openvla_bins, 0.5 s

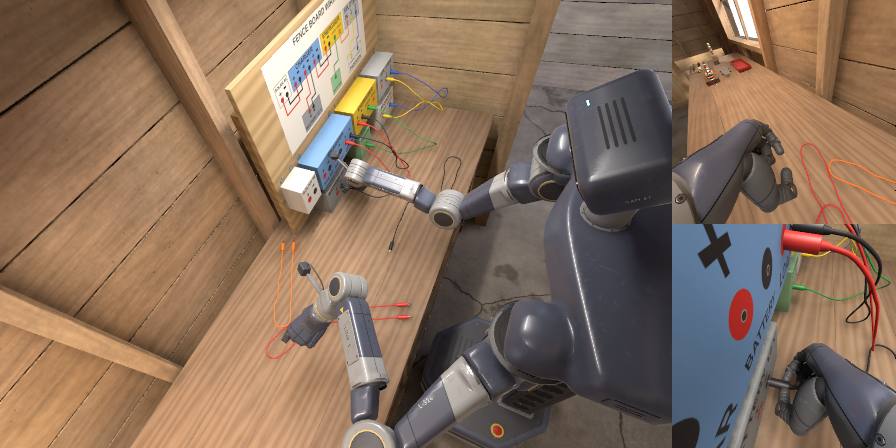R 43 -133 1333, -38 50 78, 57 -54 62, 0, tips 16 36 106, 18 57 108, 6 45 64, -10 43 57, -22 41 52. L -98 267 908, -17 29 94, 67 -66 33, 11, tips 17 -29 107, 17 -65 108, 6 -43 74, -10 -41 66, -22 -39 59. Base. Camera 1047, -16 -57 -81

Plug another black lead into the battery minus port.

120 128 128 128 128 128 0 128 128 128 128 128 128 128 128 128 128 128 127 127 128 127 128 128 128 128 128 128 27 128 128 128 128 128 128 128 128 128 128 128 128 128 128 128 128 128 128
